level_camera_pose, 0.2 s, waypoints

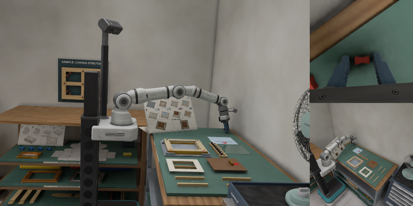R 578 532 2150, 24 97 -11, -43 0 -90, 39. Base. Camera 567, 1 16 99, 100 -5 0
R644633788524597489457500410039 B500500500

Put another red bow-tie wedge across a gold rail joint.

R644633788524597489457500409015
